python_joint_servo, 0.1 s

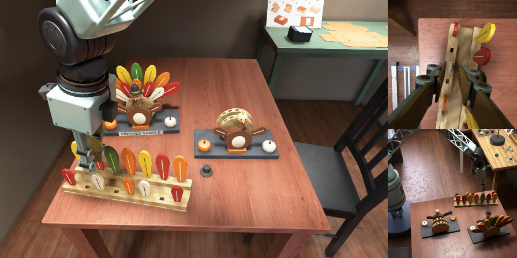R joints 27 42 87 5 40 -22, 870 -400 152, 21 -4 -98, -14 -99 1, 27. Torso joints 6. Base. Camera 608 4 616, 0 -76 -65, -100 -1 2
arm.servo_j([0.464, 0.726, 1.516, 0.086, 0.696, -0.380])
arm.gripper.move(0.027)
torso.move(0.006)
base.move(0.000, 0.000, 0.000)

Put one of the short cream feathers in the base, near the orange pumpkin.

arm.servo_j([0.467, 0.731, 1.563, 0.134, 0.607, -0.425])
